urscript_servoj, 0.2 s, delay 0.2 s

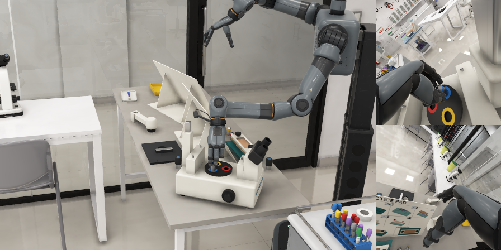R joints 97 38 -66 87 -113 87 -111, 563 67 493, 0 0 -100, 100 0 0, 96, tips 17 -13 122, 29 106 123, 6 107 125, -18 107 121. L joints 16 25 10 71 -15 -90 88, 506 578 154, 1 -1 -100, 19 -98 1, 21, tips 16 -28 124, 25 -65 125, 6 -64 125, -13 -40 66. Torso joints 845. Base. Camera 278 2343 1059, 17 -90 -39, -98 -19 2
servoj([1.6893, 0.6672, -1.1587, 1.5240, -1.9692, 1.5163, -1.9422]) # right
rq_move(0) # right
set_thumb([0.017, -0.013, 0.122]) # right
set_index([0.029, 0.106, 0.123]) # right
set_middle([0.006, 0.107, 0.125]) # right
set_ring([-0.018, 0.107, 0.121]) # right
servoj([0.2876, 0.4404, 0.1751, 1.2335, -0.2558, -1.5744, 1.5398]) # left
rq_move(200) # left
set_thumb([0.016, -0.028, 0.124]) # left
set_index([0.025, -0.065, 0.125]) # left
set_middle([0.006, -0.064, 0.125]) # left
set_ring([-0.013, -0.040, 0.066]) # left
set_torso([0.845])
set_base([0.000, 0.000, 0.0000])

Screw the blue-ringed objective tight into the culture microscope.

servoj([1.6887, 0.6676, -1.1588, 1.5270, -1.9694, 1.5165, -1.9399]) # right
servoj([0.2085, 0.4655, 0.1522, 1.3277, -0.1997, -1.4900, 1.3998]) # left
rq_move(249) # left
set_thumb([0.017, -0.034, 0.121]) # left
set_index([0.025, -0.061, 0.123]) # left
set_middle([0.006, -0.061, 0.123]) # left
set_ring([-0.013, -0.040, 0.063]) # left
